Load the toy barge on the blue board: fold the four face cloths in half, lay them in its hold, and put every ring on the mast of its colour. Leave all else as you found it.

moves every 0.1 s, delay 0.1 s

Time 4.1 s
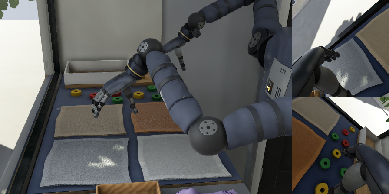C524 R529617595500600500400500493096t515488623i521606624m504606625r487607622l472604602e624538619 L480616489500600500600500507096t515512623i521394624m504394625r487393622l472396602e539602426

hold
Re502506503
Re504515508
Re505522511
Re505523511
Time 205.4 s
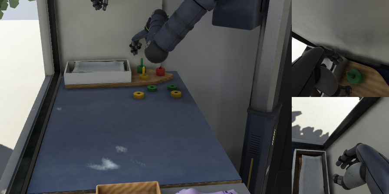C524 R452562646500600500410500544020t515529624i521564625m504565625r487565621l472566609e545521675 L499621665500600500584500445063t515492625i524414625m507414625r490460566l479460559e513592572

L510498467500494500500
L511499464500494500500
L512501465
L511502469
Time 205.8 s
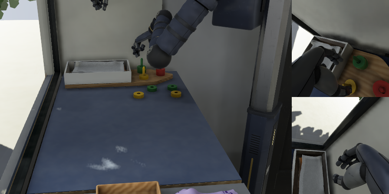C524 R452562646500600500410500544020t515529624i521564625m504565625r487565621l472566609e545521675 L503620650500600501588500453063t515492625i524414625m507414625r490460566l479460559e516594562

L511504470e503497471
L511506471
L511507471
L510508472
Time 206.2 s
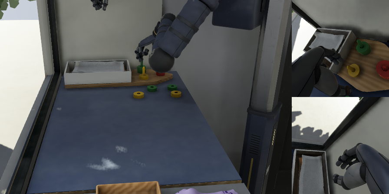C524 R452562646500600500410500544020t515529624i521564625m504565625r487565621l472566609e545521675 L507622637500600501588500453063t515492625i524414625m507414625r490460566l479460559e517593549

L508510473499498500500
L506513475499496500500
L505517478500495500500
L504519480500495500500
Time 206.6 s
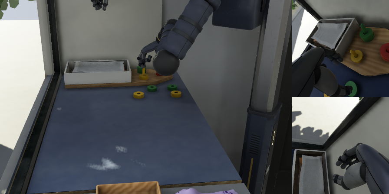C524 R452562646500600500410500544020t515529624i521564625m504565625r487565621l472566609e545521675 L510627626500600500590500457063t515492625i524414625m507414625r490460566l479460559e521592537

L503519483500495500500
L502517487500496500500
L502514490500497500500e503497492
L501510494500498500500
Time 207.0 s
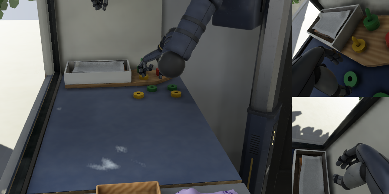C524 R452562646500600500410500544020t515529624i521564625m504565625r487565621l472566609e545521675 L511634619500600500593500463063t515492625i524414625m507414625r490460566l479460559e525591530

L500505497
hold
hold
hold
L500504500
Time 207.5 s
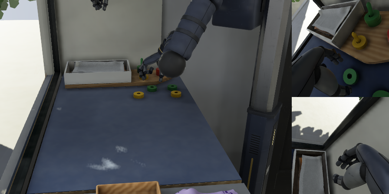C524 R452562646500600500410500544020t515529624i521564625m504565625r487565621l472566609e545521675 L511636618500600500593500464063t515492625i524414625m507414625r490460566l479460559e525590528

L500509500
L500513500
L500515500
L501516500
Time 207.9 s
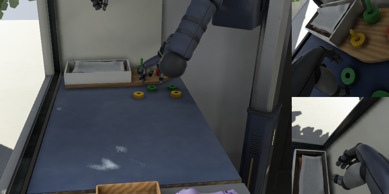C524 R452562646500600500410500544020t515529624i521564625m504565625r487565621l472566609e545521675 L511640618500600500593500464063t515492625i524414625m507414625r490460566l479460559e526591528

L501515500
L500513500
L500510500
L500506500
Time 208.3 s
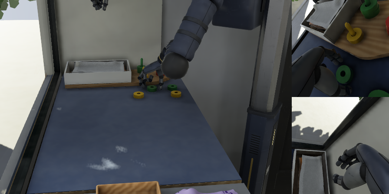C524 R452562646500600500410500544020t515529624i521564625m504565625r487565621l472566609e545521675 L511647618500600500593500464063t515492625i524414625m507414625r490460566l479460559e528592528

hold
hold
hold
Lt500494499i500508500m500509500
Lt500491500i500512500m500512500
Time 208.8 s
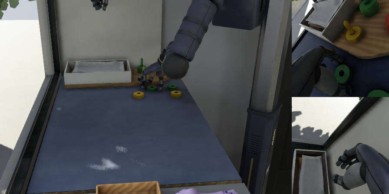C524 R452562646500600500410500544020t515529624i521564625m504565625r487565621l472566609e545521675 L511648618500600500593500464063t515492625i524414625m507414625r490460566l479460559e528592528

Lt500490500m500507500
Lt500496500m500505500
Lt499497500
Li500502500
Lt500493499i500505499m499504499r500500499l500500499
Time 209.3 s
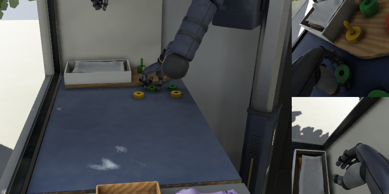C524 R452562646500600500410500544020t515529624i521564625m504565625r487565621l472566609e545521675 L511648618500600500593500464041t515482625i524426625m507426626r490460566l479460559e528592528

Lt501489498i499507499m499506498r500500497l500500497
Lt501494499i499504500m500503499l501500497
Lt500497500i499502500m500502500r500500497
Lt500498500m500501500r500500497l500499498
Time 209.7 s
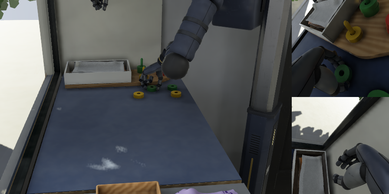C524 R452562646500600500410500544020t515529624i521564625m504565625r487565621l472566609e545521675 L511648618500600500593500464038t515481624i523427626m506427625r490460563l479460556e528592528

Lt500498500m500501500r500499498
Lt500499500i500501500m501500500
L501497500r500500501l501501501
L501492500t500500499m500499500r500500502l501501502
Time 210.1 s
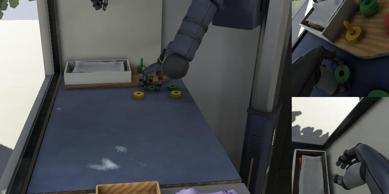C524 R452562646500600500410500544020t515529624i521564625m504565625r487565621l472566609e545521675 L511647618500600500593500464040t515482625i523427626m507427625r490459561l478459555e528592528

L500486499i500500499r500500502
L500480499r500500502l500500502
L500474502499501500500t500498500m500501500e490495502
L499467505499503500500t500494500i500503500m500503499r499500500e486495505
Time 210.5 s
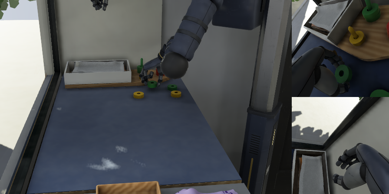C524 R452562646500600500410500544020t515529624i521564625m504565625r487565621l472566609e545521675 L511641618500600500593500464041t515483624i523427625m506426626r490459563l479460557e527591527

L497465509500505500500t500492499i500504500m500504499r500500497l500500498
L496467514500506500500
L496472519500506500500t500494499i500504499m500504499r500500497l501499498
L495479521500505499500t500496500i500504500m500503500r500499497l501499498
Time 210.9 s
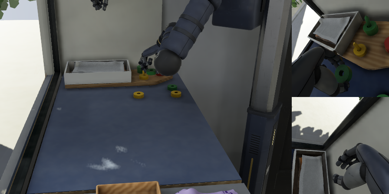C524 R452562646500600500410500544020t515529624i521564625m504565625r487565621l472566609e545521675 L510627622500600500590500457038t515481624i524427625m506427625r490459561l478460556e522590531

L493485525500504499500t500497500i500503500m500502500r500499498
L491488530500504500500t500498500i500502500r500499500
L489491535500503500500i500501500m500501500r500500502l500501501
L489492537500503500500t501498500r500501503l500501502
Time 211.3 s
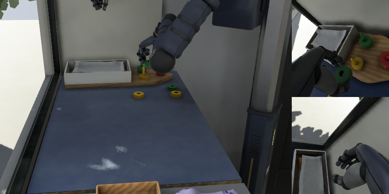C524 R452562646500600500410500544020t515529624i521564625m504565625r487565621l472566609e545521675 L507620634500600500587500451039t514482624i524428626m506428626r490459560l479459554e517592542

L489494537500504500500l500501503e489500535
L489497536500504500500t501499500r500500502e490498533
L490499535500503501500r500500502l500500502e493498531
L491500534501502501500
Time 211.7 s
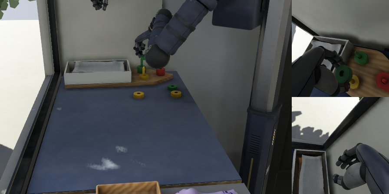C524 R452562646500600500410500544020t515529624i521564625m504565625r487565621l472566609e545521675 L503619650501600499585499447040t515483625i524428626m506428626r490459563l479461557e514592557

L491500532501502500500
L493501528500502500500r500500501
L494501522500502500500
L496502515t500499500l500500501
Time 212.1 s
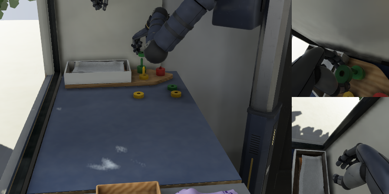C524 R452562646500600500410500544020t515529624i521564625m504565625r487565621l472566609e545521675 L500619663500600499583499445040t515483625i524428626m506428626r491460564l479460558e513591570

L497501509m500500499
hold
hold
L501500500
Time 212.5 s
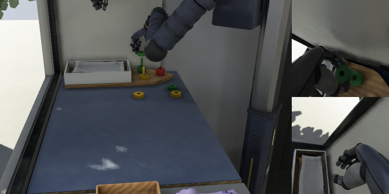C524 R452562646500600500410500544020t515529624i521564625m504565625r487565621l472566609e545521675 L499619666500600499583499444040t515483625i524428626m506427625r491459565l478460559e513591574

hold
L500502500
L499507500
L499509499
